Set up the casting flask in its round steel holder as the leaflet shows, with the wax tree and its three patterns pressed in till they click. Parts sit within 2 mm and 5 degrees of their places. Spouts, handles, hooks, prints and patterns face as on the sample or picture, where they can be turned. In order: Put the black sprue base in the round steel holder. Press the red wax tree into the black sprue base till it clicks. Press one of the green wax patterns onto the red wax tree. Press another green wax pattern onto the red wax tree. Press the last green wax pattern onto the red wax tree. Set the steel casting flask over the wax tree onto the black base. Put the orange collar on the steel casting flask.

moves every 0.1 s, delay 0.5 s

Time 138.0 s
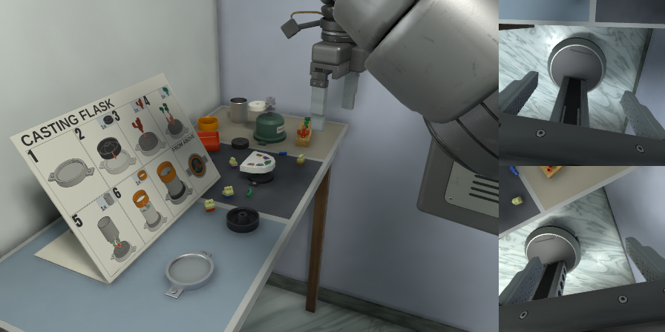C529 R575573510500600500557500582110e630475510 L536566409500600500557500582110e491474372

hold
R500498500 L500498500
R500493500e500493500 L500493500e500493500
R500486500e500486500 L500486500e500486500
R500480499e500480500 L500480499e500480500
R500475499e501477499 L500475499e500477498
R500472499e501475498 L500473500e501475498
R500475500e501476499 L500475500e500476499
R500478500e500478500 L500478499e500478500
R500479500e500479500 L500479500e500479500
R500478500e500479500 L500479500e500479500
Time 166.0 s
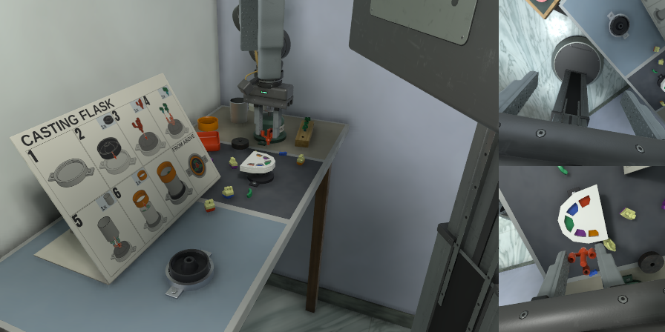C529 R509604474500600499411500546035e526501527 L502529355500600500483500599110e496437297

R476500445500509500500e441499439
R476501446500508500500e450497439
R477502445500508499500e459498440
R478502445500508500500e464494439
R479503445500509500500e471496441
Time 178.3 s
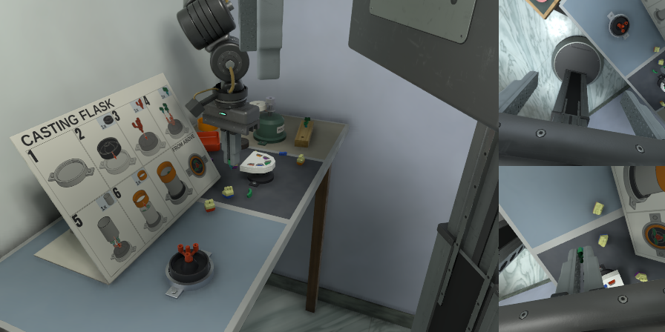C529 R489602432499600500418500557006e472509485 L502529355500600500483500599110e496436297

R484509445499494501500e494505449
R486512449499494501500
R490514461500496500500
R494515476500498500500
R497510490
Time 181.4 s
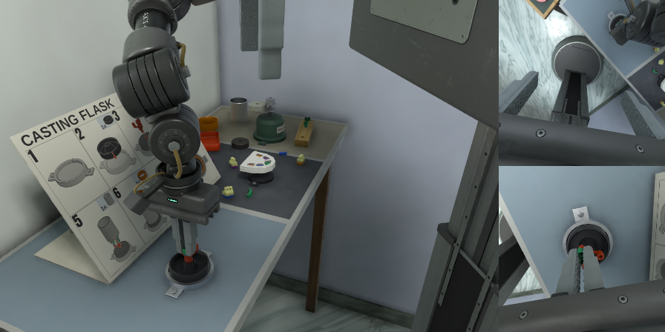C529 R473615380500600500408500539007e460517432 L502529355500600500483500599110e496436297

R501480503500498500505
R504476516500492500500
R509479532500486500500e496479528
R513484546500480500500
R515488553500476500500
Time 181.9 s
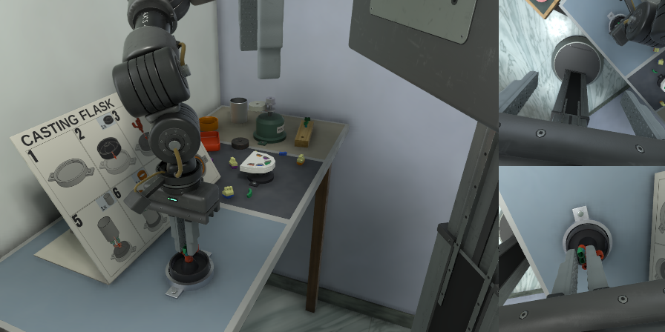C529 R473615380500600500408500539013e460516432 L502529355500600500483500599110e496436297

R517492556500474499500
R517494555500474499500
R518495555501474500500
R518496555501474500500
R519497555500474500500e523494556
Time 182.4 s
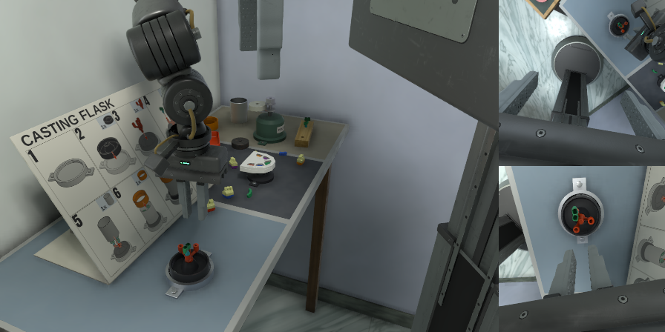C529 R477604394499600500402499518018e458508442 L502529355500600500483500599110e496436297

R520498555500474500500
R521499555500474500500
R522500555501474500500
R522500555501473500500
R522500553500473500500
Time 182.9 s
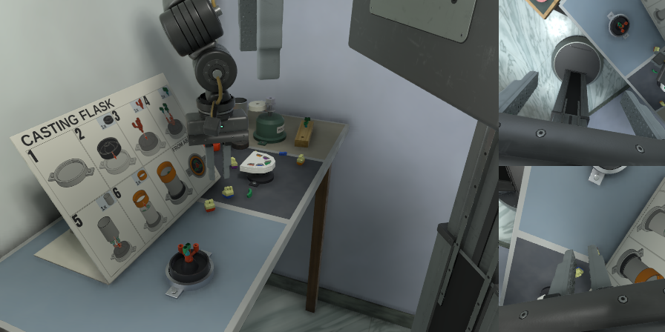C529 R485601422500600500404500472018e464505470 L502529355500600500483500599110e496436297

R523501552500474500500
R524501553500474500500
R524502554501473500500
R524502554501473500500
R525503553500473500500
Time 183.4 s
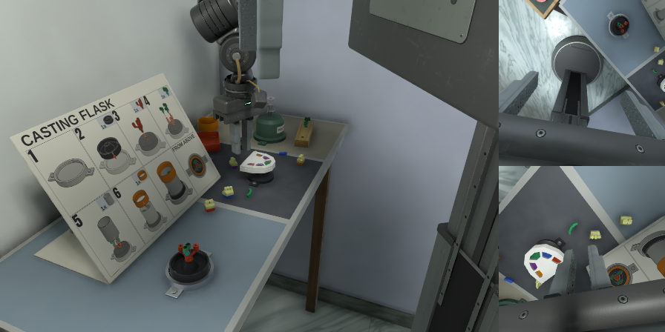C529 R495601448500600500423500436018e483503501 L502529355500600500483500599110e496436297

R526503551500473500500
R527504551500473500500
R527504551500473500500
R528505551500473500500
R528506551500473500500
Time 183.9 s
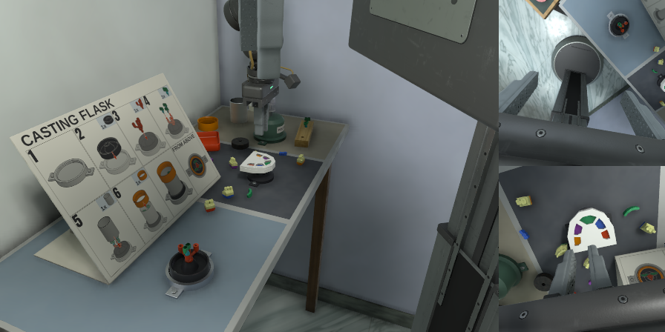C529 R508602478500600500464500407018e520499525 L502529355500600500483500599110e496436297

R529508550500473501500e540489497
R529509550500474501500e532493496
R529510549500474500500e525494496
R530512549501474500500
R529515546501475500500
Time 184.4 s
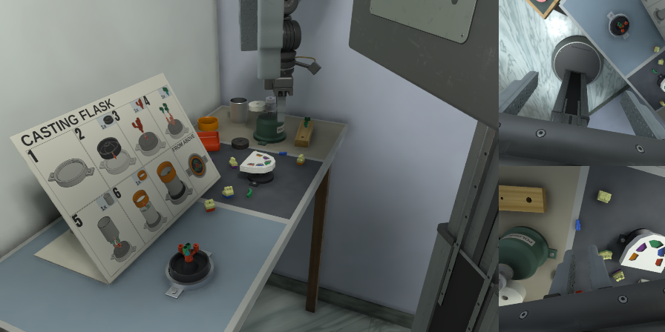C529 R521604504501600500510500400018e553491531 L502529355500600500483500599110e496436297

R527518541500477500500
R520520531500482500500
R512519519500489500500
R505512508
hold
